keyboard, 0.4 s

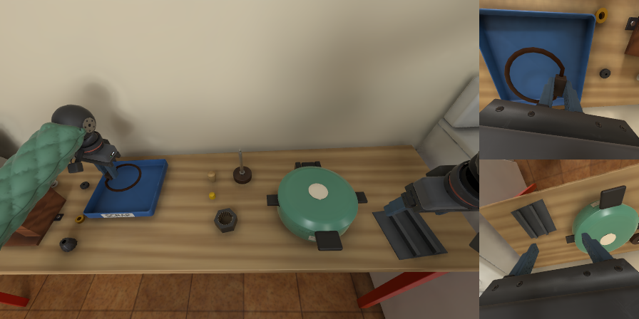R 320 414 215, 0 97 26, -100 0 1, 85. L -455 518 433, -10 99 2, -97 -10 21, 19. Camera 601, -6 74 67, 100 7 0

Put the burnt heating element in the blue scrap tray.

L> a3 f8 j1 x19
